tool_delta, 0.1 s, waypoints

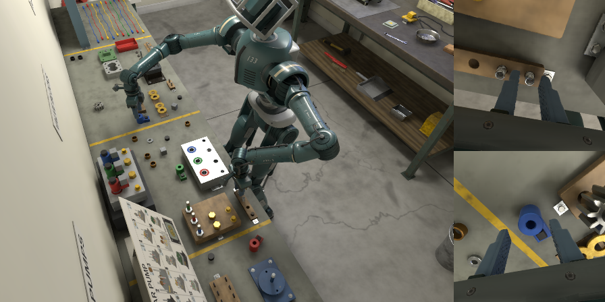R -433 1092 1216, 0 100 0, 3 0 100, 52. L 59 1123 773, 1 100 1, -45 0 89, 26. Base. Camera 1160, 1 75 66, 100 -1 0

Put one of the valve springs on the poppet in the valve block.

R500500500500500499500 L500500505500500500500 B500500500
